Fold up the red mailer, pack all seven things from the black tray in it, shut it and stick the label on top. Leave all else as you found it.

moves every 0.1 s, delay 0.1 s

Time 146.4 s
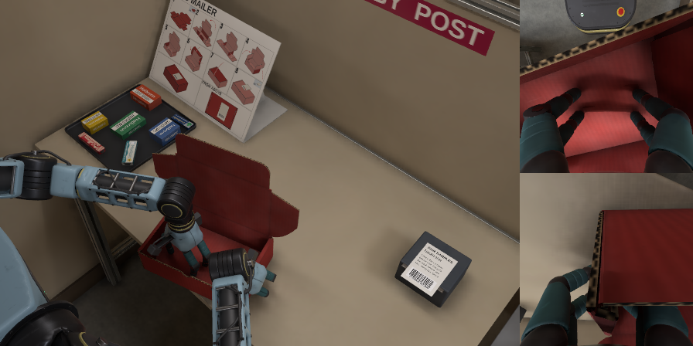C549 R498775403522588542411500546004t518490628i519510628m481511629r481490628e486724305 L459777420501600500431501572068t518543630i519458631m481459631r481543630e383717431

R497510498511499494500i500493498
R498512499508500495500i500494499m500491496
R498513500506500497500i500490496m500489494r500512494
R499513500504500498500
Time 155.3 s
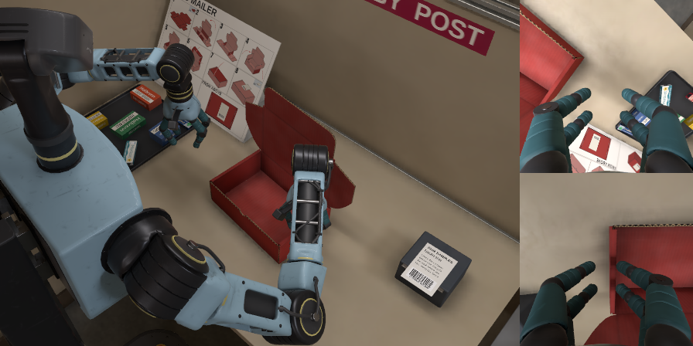C549 R526756425501600500435500576027t518478631i519521631m481522631r481479631e514721352 L457740482500600500401500516040t518528631i519472631m481472631r481528631e382698496

R500511498
R500509499
R500509499
R500510498i500502501
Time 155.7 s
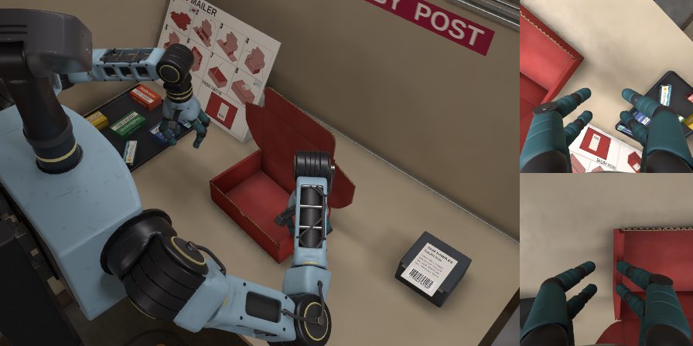C549 R527758424500600500435500576026t518478631i519520630m481521630r481478631e516720350 L456740482500600500401500516040t518528631i519472631m481472631r481528631e382699496

Ri500503501m500502501
R501509498499500500500i500504502m500503502
hold
Ri500505502m500504502
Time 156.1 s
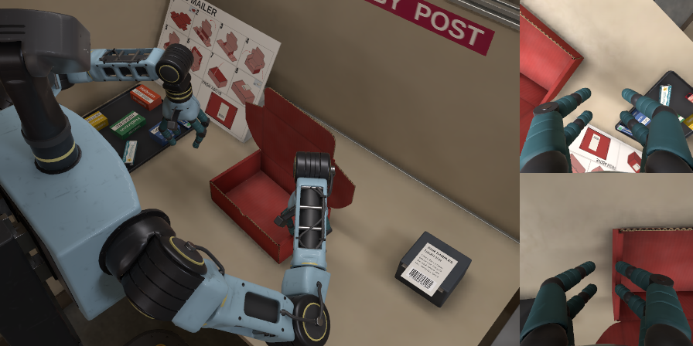C549 R527759424500600501435499576026t518478631i519520630m481520630r481478631e516720350 L456740482500600500401500516040t518528631i519472631m481472631r481528631e383699496

hold
Ri500506503m500505502
hold
R501498494499504499500t500499500i500508503m500507503r500499500 L487498506500504500500t500508500i500493500m500492500r500508500
R500481487499511499500i500508503e510490491 L464496517500510500500
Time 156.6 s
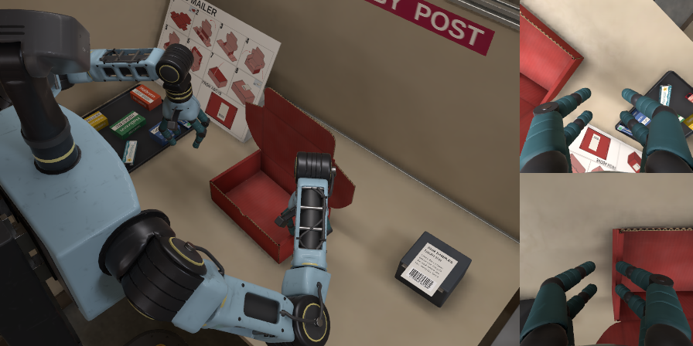C549 R527759424499600501435499576026t518478631i519520630m481521630r481478631e516720350 L456740482500600500401500516040t518528631i519472631m481472631r481528631e383699496

R499467477499522499500t500497500i500511502m500509502r500496500e519480481 L441494527500516500500t500511500i500489500m500489500r500511500
R497459465499533499500i500503500m500503500e525470469 L428492531500519500500t500510500i500489500m500489500r500511500
R497462456499541500500t500495500i500501499m500502499r500495500e525465460 L424492532500520501500t500509500i500490500m500490500r500510500
R498466452499545500500i500499498m500500498e523459455 L426492533500520501500t500512500i500487500m500487500r500513500
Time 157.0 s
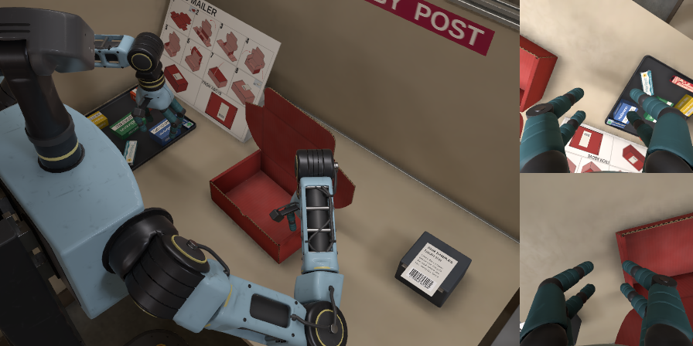C549 R527748416501600501460500591038t518475631i519529633m481529633r481475631e521715343 L437738492501600500406501534064t518541631i519460631m481460631r481540632e363686494

R499474460499538501500t500498500e517464462 L428492533500520501500
R500485476499523501500m500500499e509477478 L429491534500519501500t500513500i500486500m500486500r500514500
L428492534500519501500t500508500i500490500m500491500r500509500e474445458
L427492535500519501500t500512500i500485500m500485500r500515499e479460460
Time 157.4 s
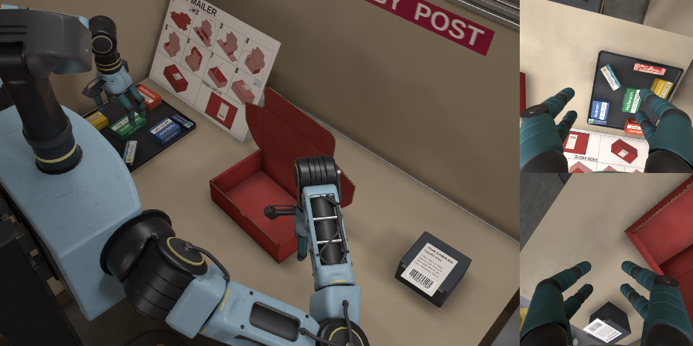C549 R526740404501600500499500600040t518472631i519528631m481528631r481472631e527703329 L411735504500600500417501556091t518554631i519447631m481447631r481553632e344658482

L440494528500516500500t500510500
L464496516501510500500
L486498505501504501500
hold
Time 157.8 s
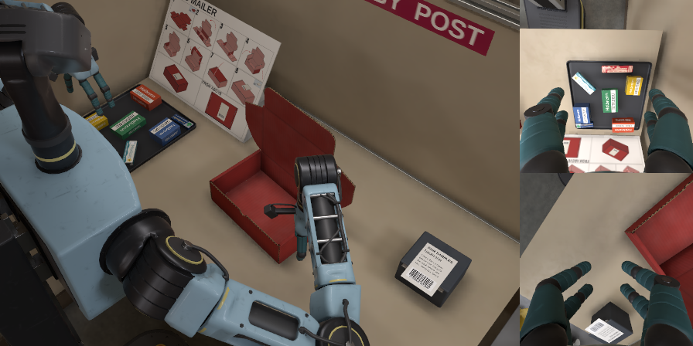C549 R526740404501600500499500600040t518472631i519528631m481528631r481472631e527702329 L393734514501600500428501569112t518566631i519435631m481434631r481566631e338647470

hold
hold
hold
L500499498
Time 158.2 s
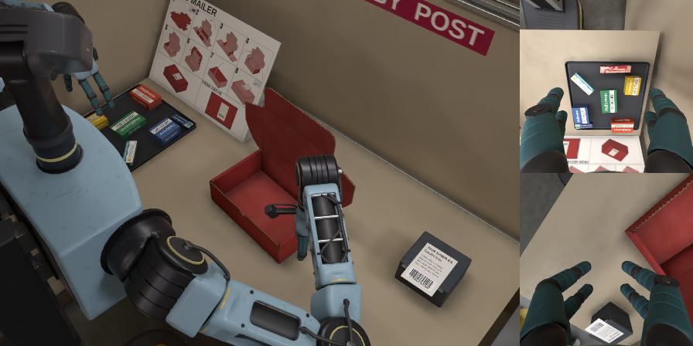C549 R526740404500600500499500600040t518472631i519528631m481528631r481472631e527702329 L393734514500600500428500570112t518566631i519434631m481434631r481566631e338647470

hold
hold
hold
hold
L511509521502500498500t500498501i500503501m500504501r500496502
